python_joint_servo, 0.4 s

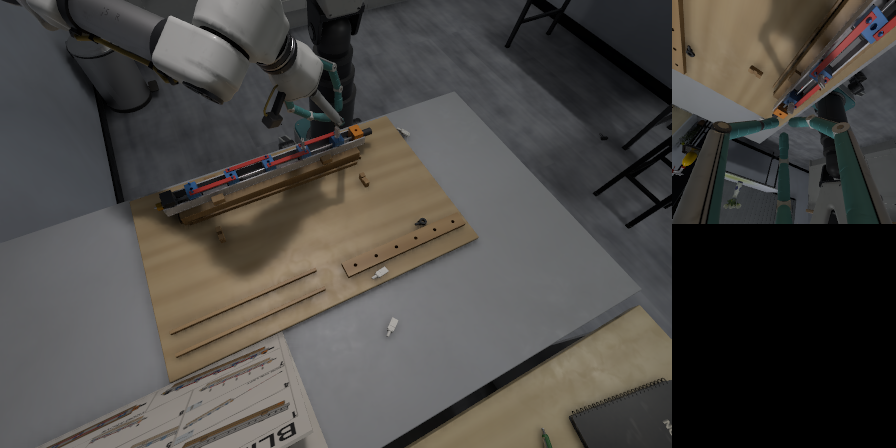R joints 115 77 -109 114 -56 77 25, 404 -194 148, -16 51 -84, -98 -16 9, 18, tips 0 -16 199, 13 7 199, -13 7 200. Torso joints 248. Base. Camera 850 -419 607, -43 23 -87, 43 90 3
arm.servo_j([2.013, 1.337, -1.905, 1.988, -0.977, 1.345, 0.429])
arm.gripper.move(0.018)
arm.move_thumb(0.000, -0.016, 0.199)
arm.move_index(0.013, 0.007, 0.199)
arm.move_middle(-0.013, 0.007, 0.200)
torso.move(0.248)
base.move(0.000, 0.000, 0.000)

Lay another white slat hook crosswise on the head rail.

arm.servo_j([2.005, 1.095, -1.863, 1.980, -1.061, 1.390, 0.007])
arm.move_thumb(0.000, -0.015, 0.200)
arm.move_middle(-0.013, 0.008, 0.200)
